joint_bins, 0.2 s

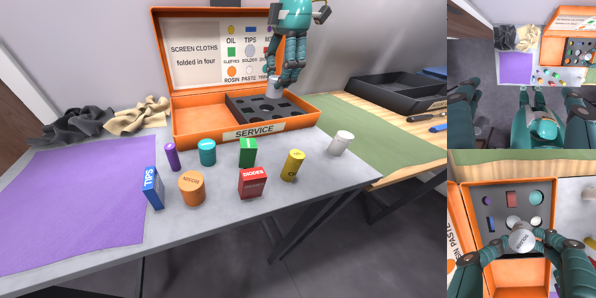R joints 95 59 -93 82 -78 74 39, 531 -250 111, 0 0 -100, -100 -2 0, 34, tips 0 -27 146, 12 25 147, -12 25 146. L joints 125 49 -75 61 -66 115 -44, 484 147 469, 0 0 -100, 0 -100 0, 126, tips 0 75 145, 12 -74 147, -12 -74 147. Torso joints 485. Base. Head -15 42. Camera 189 -22 228, 72 -19 -67, -26 -97 0

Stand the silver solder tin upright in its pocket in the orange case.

123 117 129 107 128 127 118 39 128 128 128 128 128 128 128 128 128 128 128 128 128 128 128 128 255 128 128 128 128 128 128 128 128 128 128 128 128 128 128 128
